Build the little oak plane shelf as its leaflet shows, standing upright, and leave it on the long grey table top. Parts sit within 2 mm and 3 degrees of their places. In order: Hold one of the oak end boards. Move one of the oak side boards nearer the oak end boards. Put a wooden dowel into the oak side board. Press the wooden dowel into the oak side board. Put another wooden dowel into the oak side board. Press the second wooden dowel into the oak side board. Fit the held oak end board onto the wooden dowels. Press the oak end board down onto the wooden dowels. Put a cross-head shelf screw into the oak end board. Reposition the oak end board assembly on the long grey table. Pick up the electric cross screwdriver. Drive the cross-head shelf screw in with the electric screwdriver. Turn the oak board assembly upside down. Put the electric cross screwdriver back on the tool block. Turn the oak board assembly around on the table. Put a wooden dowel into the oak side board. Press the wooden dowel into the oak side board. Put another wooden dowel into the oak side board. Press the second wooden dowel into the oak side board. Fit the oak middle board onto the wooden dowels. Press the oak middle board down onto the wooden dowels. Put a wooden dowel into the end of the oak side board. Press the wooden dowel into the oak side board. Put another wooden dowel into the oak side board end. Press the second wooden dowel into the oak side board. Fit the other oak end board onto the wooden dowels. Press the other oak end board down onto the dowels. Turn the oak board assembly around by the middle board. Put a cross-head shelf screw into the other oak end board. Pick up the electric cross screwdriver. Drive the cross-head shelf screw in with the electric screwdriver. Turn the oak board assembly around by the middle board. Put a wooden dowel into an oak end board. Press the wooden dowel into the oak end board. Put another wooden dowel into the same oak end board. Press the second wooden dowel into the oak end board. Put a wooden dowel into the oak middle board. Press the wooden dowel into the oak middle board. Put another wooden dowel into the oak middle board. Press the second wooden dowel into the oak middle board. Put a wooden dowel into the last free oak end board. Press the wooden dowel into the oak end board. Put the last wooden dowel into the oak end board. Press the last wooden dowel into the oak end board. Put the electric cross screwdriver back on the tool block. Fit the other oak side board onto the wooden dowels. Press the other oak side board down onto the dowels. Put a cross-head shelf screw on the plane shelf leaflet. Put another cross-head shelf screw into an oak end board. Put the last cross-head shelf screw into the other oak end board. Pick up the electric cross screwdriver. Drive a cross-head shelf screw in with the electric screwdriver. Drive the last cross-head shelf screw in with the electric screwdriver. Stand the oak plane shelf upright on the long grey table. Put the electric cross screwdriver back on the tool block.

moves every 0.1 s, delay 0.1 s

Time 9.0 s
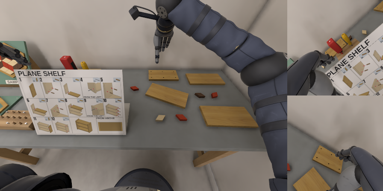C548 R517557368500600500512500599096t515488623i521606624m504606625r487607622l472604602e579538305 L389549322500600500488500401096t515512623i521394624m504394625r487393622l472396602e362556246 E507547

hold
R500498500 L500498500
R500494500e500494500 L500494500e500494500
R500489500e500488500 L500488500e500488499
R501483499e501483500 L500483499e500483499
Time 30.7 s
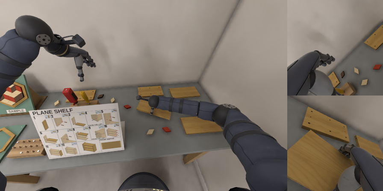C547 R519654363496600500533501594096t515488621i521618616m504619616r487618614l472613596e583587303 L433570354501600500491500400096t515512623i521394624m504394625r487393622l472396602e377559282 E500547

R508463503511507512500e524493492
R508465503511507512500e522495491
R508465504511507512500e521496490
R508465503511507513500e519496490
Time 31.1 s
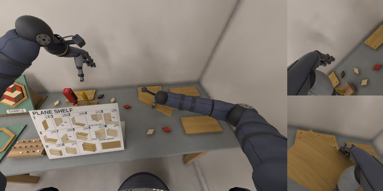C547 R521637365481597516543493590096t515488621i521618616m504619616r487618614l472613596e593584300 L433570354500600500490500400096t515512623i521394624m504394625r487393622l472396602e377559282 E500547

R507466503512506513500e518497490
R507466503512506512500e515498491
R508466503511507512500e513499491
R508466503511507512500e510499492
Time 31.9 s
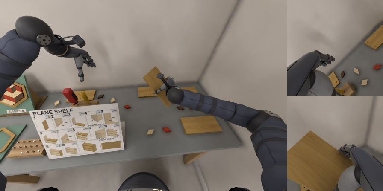C547 R527607370455571554565484574096t514488621i521618616m504619616r487618614l472613596e605583292 L433570354501600500490500400096t515512623i521394624m504394625r487393622l472396602e377560282 E500547

R506467504512507513500e503502496
R506467504512507512500t502522504i500486506m500496501r501497502e502502497
R506467503512507512500e500502499
R506467503512507512500e499503500
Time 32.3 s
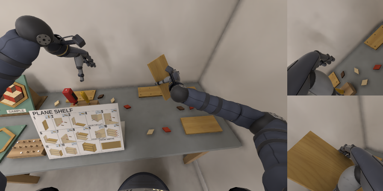C547 R530591372450551570575486564096t514488621i521618616m503619616r487619614l472613596e607583290 L433570354500600500490500400096t515512623i521394624m504394625r487393622l472396602e377559282 E500547

R506467504511507512500t503522503r500495502l500499501e497503501
R505467504511506512500e496503502
R505467504512507512500
R505467504512507513500e487512504
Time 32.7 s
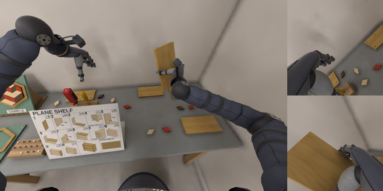C547 R532576375450529582584490554096t514488621i521618616m503619616r487618614l472613596e606584291 L433570354500600500490500400096t515512623i521394624m504394625r487393622l472396602e377559282 E500547

R504467505512507512500e482520502
R504472504510506510500e480521502
R504478503508505509500e483517502
R502487501505503505500e489510501
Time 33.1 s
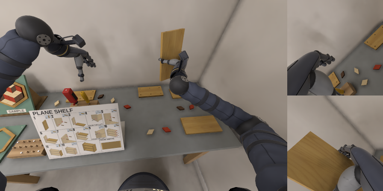C547 R535562377456506590590498544096t515488621i521618616m503618616r487618614l472612597e599591292 L433570354500600500491500400096t515512623i521394624m504394625r487393622l472396602e377559282 E500547

hold
R500499499
hold
hold
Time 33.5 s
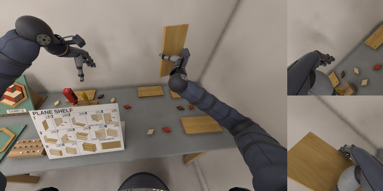C547 R535558378458500591591500542096t515488621i521618616m503618616r487618614l472612597e596594292 L433570354500600500490500400096t515512623i521394624m504394625r487393622l472396602e377559282 E500547

Re491514496
Re480527492
Rt502523504m501496501e474531490
Re471530489
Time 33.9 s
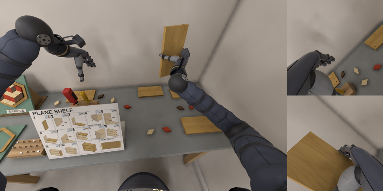C547 R535558378458500591591500542096t515488621i521618616m503618616r487618614l472612597e592600291 L432570354500600500491500400096t515512623i521394624m504394625r487393622l472396602e377559282 E500547

Re468529488
Re465526488
Re463524488
Re473516491
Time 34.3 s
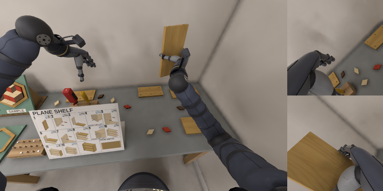C547 R535558378458500591591500542096t515488621i521618616m504618616r487618614l472612597e578612286 L433570354500600500491500400096t515512623i521394624m504394625r487393622l472396602e377559282 E500547

hold
hold
hold
hold
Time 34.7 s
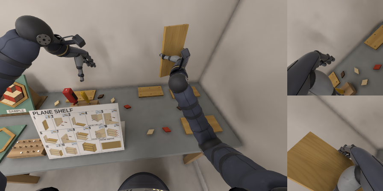C547 R535558378458500591591500542096t515488621i521618616m504618616r487618614l472612597e572616283 L433570354501600500490500400096t515512623i521394624m504394625r487393622l472396602e377559282 E500547

R500499500
B501500492
B503500477
R502499499 L502500501 B504500459
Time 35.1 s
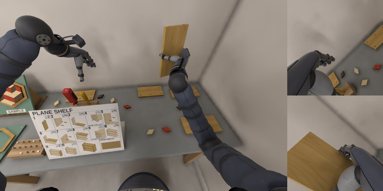C547 R536558378458500591591500542096t515488621i521618616m504618616r487618614l472612597e572616284 L433570354501600500491500400096t515512623i521394624m504394625r487393622l472396602e377559282 E500547

L504500502500500501500 B506500446
R504500500 B507500437
R503500500 L503499500 B507500434
Rt502524504i500487505 B507500437
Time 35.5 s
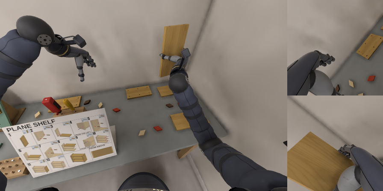C547 R536558378458500591591500542096t515488621i521618616m504618616r487618614l472612597e572616283 L433570354500600500491500400096t515512623i521394624m504394625r487393622l472396602e377559282 E500547

B507500445
B505500457
R498498499 B503500472
R497498499 L498499498 B503500489
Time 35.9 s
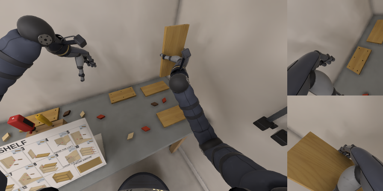C547 R536558378458500591591500542096t515488621i521618616m504618616r487618614l472612597e572616283 L433570354500600500491500400096t515512623i521394624m504394625r487393622l472396602e377559283 E500547

R496498498 L496499497 B510500498
B523500497
B537500492
B548499488
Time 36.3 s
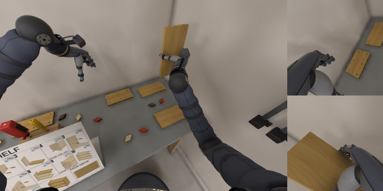C547 R535557378458499591591499542096t515488621i520618616m504618616r487618614l472612597e572617286 L433569355500600501491501400096t515512623i521394624m504394625r487393622l472396602e377560285 E500547

B554499487
B554499488
B549499489
B540500491
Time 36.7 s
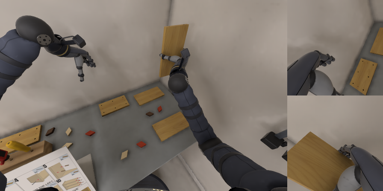C548 R535559377458500591591500542096t515488621i520618616m504618616r487618614l472612597e571616282 L432570354500600499491499400096t515512623i521394624m504394625r487393622l472396602e377559281 E500547

Ri501488505r500495502 B528500495
hold
hold
hold
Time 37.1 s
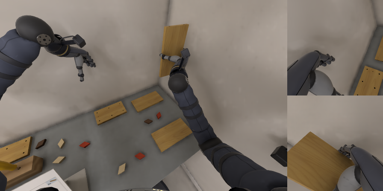C548 R535559377458501591591500542096t515488621i521618616m504618616r487618614l472612597e571616281 L432571354500600499491499400096t515512623i521394624m504394625r487393622l472396602e377559281 E500547

hold
hold
hold
hold
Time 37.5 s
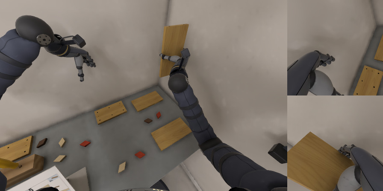C547 R535558378458500591591500542096t515488621i521618616m504618616r487618614l472612597e571616284 L432570354500600500491500400096t515512623i521394624m504394625r487393622l472396602e377559283 E500547

hold
hold
Lt500501500i500499500
Lt500506498i500493497m500496498r500499499
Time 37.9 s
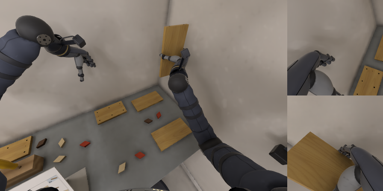C547 R535558378458500591591500542096t515488621i521618616m504618616r487618614l472612597e571616284 L432570354500600500491500400096t515512623i521394624m504394625r487393622l472396602e377559283 E500547

Lt500514493i500484491m500489494r500492496l500496497
Lt502520487i500479485m500481487r500484490l499489492
Lt502518486i500483487m500481486r500482488l498485488
Lt497510490i500490490m500488490r500489491l498485486
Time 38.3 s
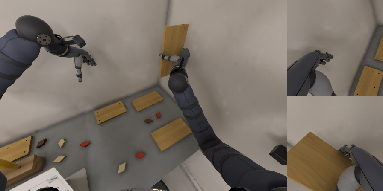C547 R535558378458500591591500542096t515488621i521618616m504618616r487618614l472612597e571616283 L432570354500600500491500400096t516526617i521380618m504383619r487385617l472392600e377559282 E500547

Lt498504495i500495494m500494494r500493494
Li500498497m500498498r500494495
Li500499499l499497496
L501507500500498500500r500498498
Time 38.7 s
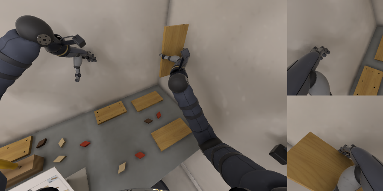C547 R535558378458500591591500542096t515488621i521618616m504618616r487618614l472612597e571616283 L432570354500600500491500400096t515536607i521371607m504370608r487371607l471380589e377559282 E500547

R500499499t502525504i500489504m500497501r501494503 L502522500500495500500l499497496
L503536501500493500500
L503545502500491500500l499497496
L503549502499489500500
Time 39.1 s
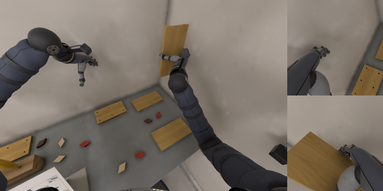C547 R535558378458500591591500542096t515489621i521618616m503619616r487618615l472612597e571616283 L433579355500600500497500400096t515536607i521370607m504370608r487369605l471379588e377563282 E500547

L504550502499489499500l499497496
L504550502500489500500l499497496
L504550502500489500500
L504549502500490500500l499497496e507518501
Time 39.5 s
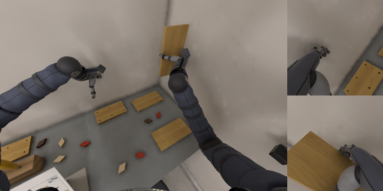C547 R535558378458500591591500542096t515489621i520618616m503619616r487618615l472612597e571616283 L435601356500600499514499401096t515536607i521370607m504370608r487369605l470378588e378572281 E500547

L504550502500490500500l499497496e508518501
L504550502500489500500e510520502
L503550502500489500500
L504549502500490500500
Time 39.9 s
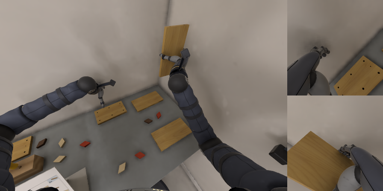C547 R535558378458500591591500542096t515489621i520619616m503619616r487618615l472612597e571616283 L436624357501600498530498405096t515536607i521370607m504370608r487369605l470378587e382581281 E500547

L504550502500490500500
L504547502500490500500
L503539501500491500500
L502527501500494500500e510510503
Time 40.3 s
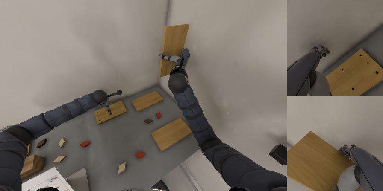C547 R535558378458500591591500542096t515489621i520619616m503619616r487618615l472612597e571616283 L438646358501600498544497410096t515536607i521370607m504370608r487369605l470377586e389591282 E500547

L501512500500497500500
hold
L500499499
hold
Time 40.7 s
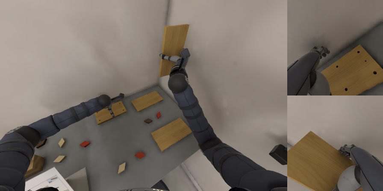C547 R535558378458500591591500542096t515489621i520619616m503619616r487618615l472612597e571616283 L439653358502600497550497413096t515536607i521370607m504370608r487369605l470378586e391594283 E500547

hold
L499513500
L499526500
L500530499
L500524500
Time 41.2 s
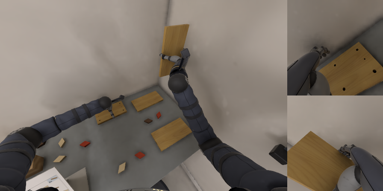C547 R535558378458500591591500542096t515489621i520619616m503619616r487618615l472612597e571616283 L438659358501600497550497413096t515536607i521370607m504370608r487369605l470377586e392596282 E500547

L500514499
Rt500525504i501488505r500493503
hold
L500500500
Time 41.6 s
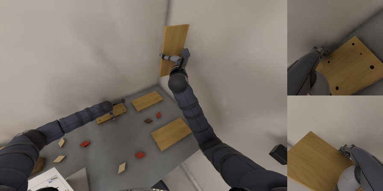C547 R535558378458500591591500542096t515489621i521618616m503619616r487618615l472612597e571616283 L438665358501600497550497413096t515536607i521370607m504370608r487369605l470377586e394599281 E500547

L500500500
Lt500497504i500504504m500504504r500504504l502505505
Lt500495505i500505505r500505504l502506506
Rt503525504m501496501 Li500506505m500505505r500505504l501506506
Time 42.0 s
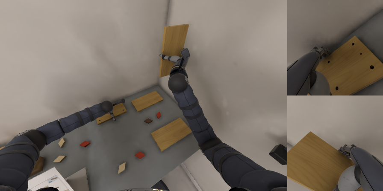C547 R535558378458500591591500542096t513489621i521619616m503619616r487618615l472612597e571616283 L438666358501600497550497413096t515534609i521372609m504372610r487371607l471382591e394599281 E500547

Lt500496503i500507505m500505504r500505504l500505505
Lt500497502i500502501m500506504r500504504l499505504
Lt500497502m500506504r500505504l500505504
Lt500497502m500500499r500505504l500504503
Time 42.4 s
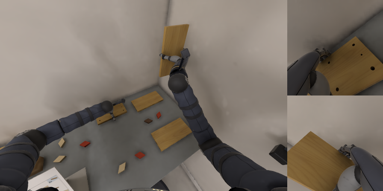C547 R535558378458500591591500542096t515489621i521619616m503619616r487618615l472612597e571616283 L438665359501600498550497413096t515529613i521377613m504377615r487377612l472390598e394599281 E500547

Lt500497502m500499499r500506504l500504503
Lt500496502r500500499l500507504
Lt500496503r500499499
Lt500496502
